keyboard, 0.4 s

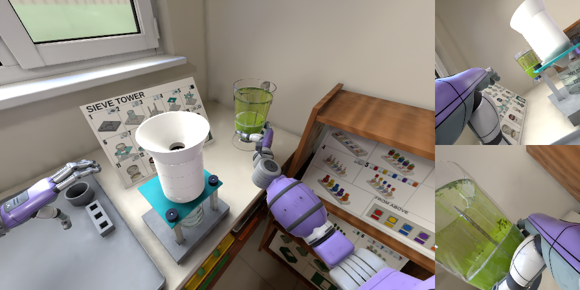R 124 366 555, -53 5 85, 84 -11 53, 96, tips 16 -6 124, 21 110 121, 1 99 127, -24 91 124. L -336 387 259, 48 71 52, -47 71 -53, 96, tips 16 36 106, 21 -130 107, 4 -131 108, -13 -131 105. Base. Head -18 39. Camera 507, 0 63 77, 100 0 0

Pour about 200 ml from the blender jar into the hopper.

R> a10 r49 s39 i5 e3 l4 x15
